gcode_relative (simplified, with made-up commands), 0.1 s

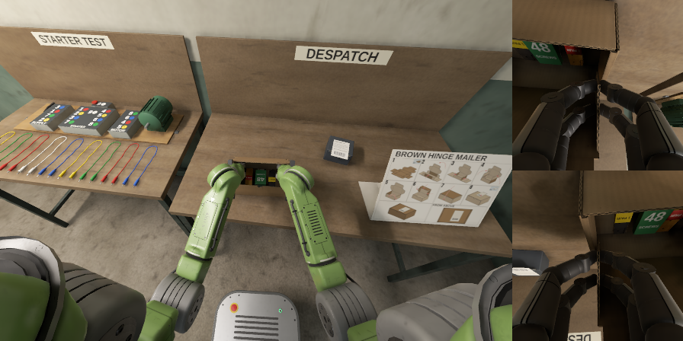R 590 -99 928, 71 -2 -71, 6 100 3, 0, tips 19 -5 146, 18 8 145, -18 7 145, -18 -5 145. L 590 115 925, 71 2 -71, -6 100 -3, 0, tips 18 6 145, 18 -6 145, -18 -6 146, -18 6 145. Base. Camera 106 4 1556, 61 3 -79, 5 -100 0

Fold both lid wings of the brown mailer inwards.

T1 G91 G1 X0.9 Y0.0 Z4.0 A0.0 B1.3 C-0.1 S0.0
T2 G91 G1 X0.8 Y0.5 Z4.0 A-0.1 B1.7 C0.1 S0.0
